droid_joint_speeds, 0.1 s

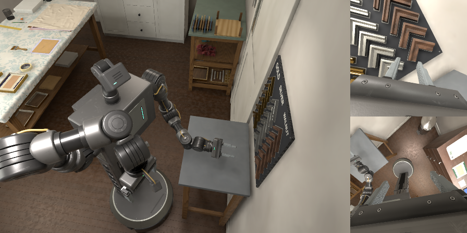R joints 163 25 -125 107 -77 61 158, 393 -233 1476, 0 0 -100, 0 -100 0, 110. L joints -1 17 -29 101 43 -2 -37, 571 303 1050, 96 20 17, 26 -65 -71, 44. Torso joints 901. Base. Camera 643 -411 2198, -34 52 -79, 84 54 -1

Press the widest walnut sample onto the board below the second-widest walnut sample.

[-0.01, 0.01, 0.02, 0.02, 0.01, -0.01, 0.03, 0.00, -0.17, 0.06, -0.03, 0.19, 0.08, 0.02, -0.05, 0.60, 0.005, 0.000, 0.000, 0.00]
